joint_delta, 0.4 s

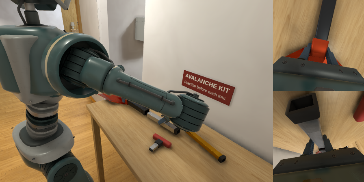R joints 54 62 -79 85 -65 53 -78, 461 -275 31, 9 60 -80, -99 15 1, 31. L joints 55 20 -67 71 -107 75 124, 509 40 28, -5 -36 -93, -99 15 0, 47. Torso joints 485. Base. Camera -173 -610 542, 69 58 -43, 65 -76 2

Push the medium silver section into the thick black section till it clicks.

R503497499503496499509469 L499502500505497496502490 B500500500
